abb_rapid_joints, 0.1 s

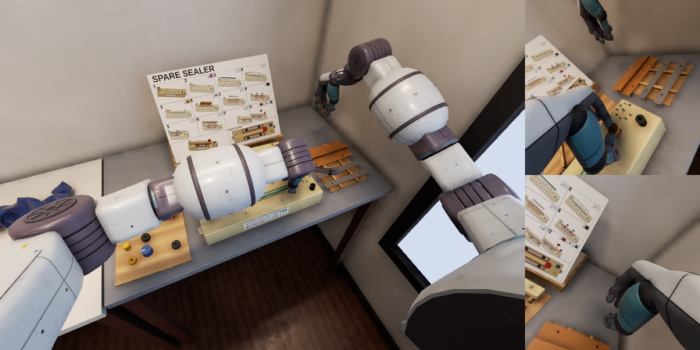R joints 45 48 -7 89 44 -76 10, 763 -553 1000, 0 0 -100, 99 -11 0, 21, tips 21 37 154, 33 79 154, 9 79 155. L joints 79 2 -90 95 29 -77 70, 572 -320 892, -1 0 -100, -90 44 1, 2, tips 23 -41 132, 27 -72 134, 9 -55 79. Torso joints 525. Base. Head -24 48. Camera 153 -30 1497, 61 -27 -75, -41 -91 0
T_ROB_R: MoveAbsJ [45.4,48.2,-7.4,88.5,43.7,-75.9,9.7], vmax, fine, tool0;
T_ROB_R: g_MoveTo 21.1;
T_ROB_R: Set_thumb [21.1,37.3,153.6];
T_ROB_R: Set_index [33.1,78.6,154.4];
T_ROB_R: Set_middle [8.7,79.0,154.6];
T_ROB_L: MoveAbsJ [79.2,1.8,-89.8,94.6,29.1,-77.5,69.8], vmax, fine, tool0;
T_ROB_L: g_MoveTo 1.9;
T_ROB_L: Set_thumb [22.5,-41.0,131.9];
T_ROB_L: Set_index [27.1,-71.9,133.8];
T_ROB_L: Set_middle [9.0,-54.8,79.0];
Set_torso [525.0];
Set_base [0.0,0.0,0.0];
Set_head [-24.0,48.4];

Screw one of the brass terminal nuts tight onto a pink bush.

T_ROB_R: MoveAbsJ [45.0,48.4,-7.0,88.8,44.0,-75.8,9.7], vmax, fine, tool0;
T_ROB_R: Set_thumb [20.9,36.6,153.6];
T_ROB_R: Set_index [33.3,78.5,154.4];
T_ROB_R: Set_middle [8.7,78.8,154.7];
T_ROB_L: MoveAbsJ [79.4,1.8,-89.9,94.8,29.9,-75.5,67.7], vmax, fine, tool0;
T_ROB_L: g_MoveTo 0.0;
T_ROB_L: Set_thumb [27.3,-64.2,119.1];
T_ROB_L: Set_index [31.1,-51.4,121.0];
T_ROB_L: Set_middle [8.9,-54.8,78.9];
Set_base [0.3,0.1,0.1];
